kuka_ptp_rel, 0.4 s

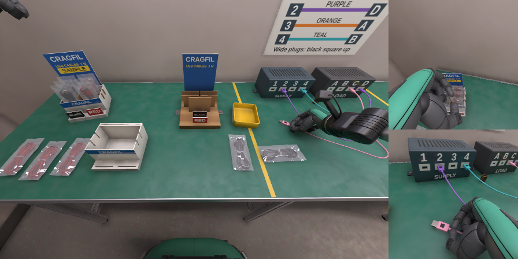R joints 98 90 -101 119 44 -43 98, 540 -364 -4, 28 37 -88, 79 -62 -1, 0, tips 18 38 106, 19 52 108, 6 43 74, -10 40 66, -22 39 60. L joints 103 70 -48 107 72 -97 75, 546 336 321, 26 -34 -90, -78 -63 1, 5, tips 17 -32 107, 18 -61 108, 6 -44 74, -10 -40 66, -22 -39 59. Torso joints 154. Base. Head 0 35. Camera 192 0 389, 65 0 -76, 0 -100 0

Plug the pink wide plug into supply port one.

R: SET_thumb({thumb_x 1.4, thumb_y 8.1, thumb_z -6.1})
R: SET_index({index_x 1.5, index_y -7.6, index_z -6.2})
R: SET_middle({middle_x 0.1, middle_y -0.1, middle_z -3.2})
R: SET_ring({ring_x 0.1, ring_y -0.1, ring_z -2.7})
R: SET_little({little_x 0.8, little_y 0.0, little_z -2.1})
L: GRIP(5.1)
